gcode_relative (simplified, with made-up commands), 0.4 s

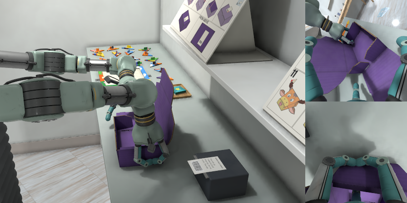R 676 -45 771, 14 -2 -99, -86 50 -13, 5, tips 0 -7 132, 6 3 131, -15 9 132. L 635 184 843, 4 -94 -34, -87 13 -47, 142, tips 0 101 134, 86 -49 135, -87 -50 135. Base. Camera 558 -853 1386, 13 89 -44, 99 -14 1

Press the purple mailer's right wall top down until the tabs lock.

T1 G91 G1 X-1.9 Y0.6 Z0.2 A-0.1 B0.1 C0.9 S0.0
T2 G91 G1 X-1.1 Y-4.7 Z1.4 A0.0 B0.0 C0.0 S141.8
